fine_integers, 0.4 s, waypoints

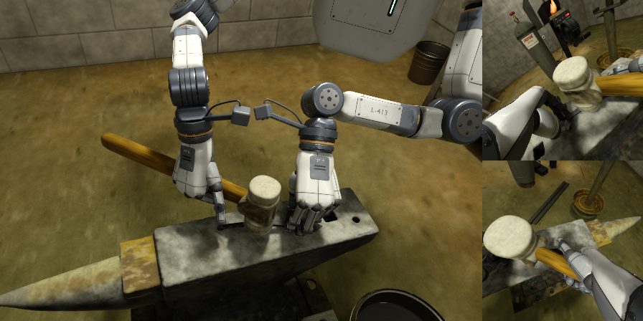R 482 -104 17, -40 32 -86, 91 0 -42, 0, tips 65 96 78, 21 31 75, 5 29 62, -12 29 56, -27 33 62. L 472 35 17, 19 -7 -98, -84 -53 -13, 4, tips 15 -36 124, 23 -55 125, 5 -55 124, -10 -43 56, -22 -42 51. Camera 850 94 539, -64 -29 -71, -47 88 6
48213,-10374,1711,-19064,-17753,1019,0,6541,9636,7758,2119,3121,7469,487,2925,6234,-1195,2921,5628,-2711,3319,6203,47200,3503,1741,-26997,15076,-3089,414,1518,-3590,12432,2276,-5507,12513,529,-5503,12438,-1004,-4350,5598,-2168,-4170,5079

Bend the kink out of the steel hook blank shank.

47527,-10954,-248,-19462,-17892,1535,0,6448,9587,7931,2165,3072,6618,558,3346,5721,-1164,3240,5146,-2714,3367,5873,47218,3479,1761,-26992,15081,-3127,0,1739,-5592,11633,2164,-4590,12115,513,-4655,12012,-1017,-4375,5587,-2126,-4171,5070
